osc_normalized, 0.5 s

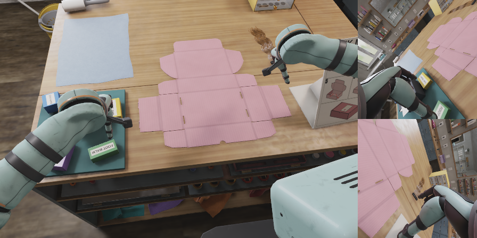R 592 -188 1039, -9 -41 -91, 99 0 -10, 59, tips 13 -10 103, 13 86 105, 5 37 63. L 467 338 1045, -1 1 -100, -100 0 1, 59, tips 13 10 103, 13 -86 105, 5 -37 63. Base. Camera 93 207 1606, 53 -8 -84, -13 -99 1

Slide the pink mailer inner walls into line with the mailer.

[0.149, -0.103, -0.101, -0.063, 0.001, -0.002, 0.26, 0.002, 0.105, -0.041, 0.000, -0.077, -0.044, -0.002, -0.002, -0.009, 0.527, -0.390, -0.066, 0.320, 0.065, -0.026, 0.25, 0.001, -0.099, -0.044, 0.000, 0.077, -0.050, -0.001, 0.001, -0.009, 0.000, 0.000, 0.000]
